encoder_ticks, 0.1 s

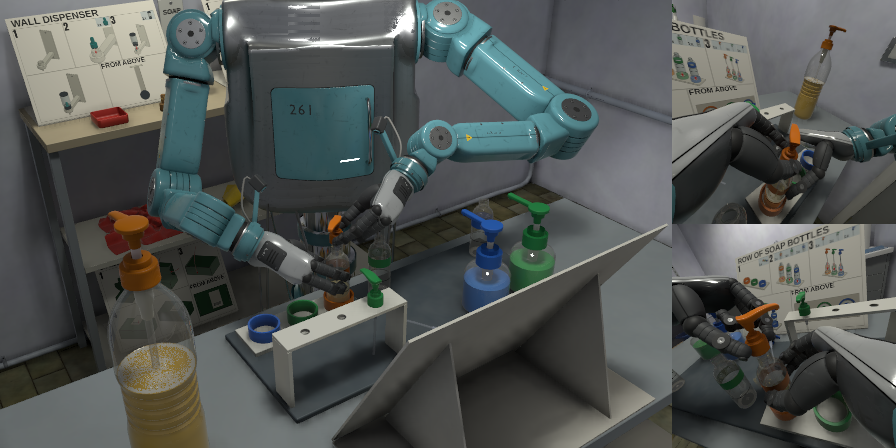R joints 31 12 -21 93 68 -72 18, 471 0 83, -40 72 -57, 89 46 -5, 31, tips 15 22 124, 24 68 126, 6 68 125. L joints 60 45 -73 125 24 -44 112, 464 9 153, 3 -82 -58, -100 -4 0, 9, tips 16 -31 125, 15 -64 126, 7 -45 63. Torso joints 311. Base. Camera 1445 -40 707, -88 4 -48, 6 100 -2
2402,2183,1806,3111,2818,1233,2256,31,15,22,124,24,68,126,6,68,125,2728,2559,1223,3469,2325,1546,3318,9,16,-31,125,15,-64,126,7,-45,63,311,0,0,2048

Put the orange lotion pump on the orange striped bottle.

2402,2183,1806,3112,2817,1232,2257,16,16,47,116,22,54,122,6,59,121,2721,2557,1223,3466,2317,1548,3319,0,17,-42,122,16,-53,123,7,-45,63,311,0,0,2048
